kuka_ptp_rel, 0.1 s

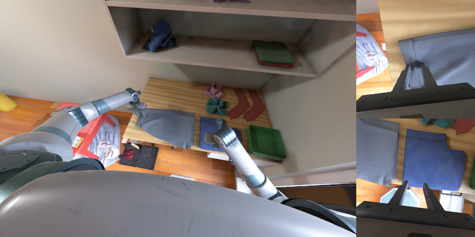R joints 7 22 -39 128 12 -107 46, 421 -148 922, 26 0 -97, 0 -100 0, 50. L joints 41 44 -65 72 61 -70 32, 593 402 817, 0 0 -100, 10 -100 0, 34. Torso joints 931. Base. Head 10 58. Camera 121 13 1642, 52 9 -85, 17 -98 0

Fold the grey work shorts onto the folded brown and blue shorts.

L: PTP_REL {A1 0.02, A2 -0.09, A3 0.01, A4 0.00, A5 -0.03, A6 -0.05, A7 0.07}
L: GRIP(31.7)
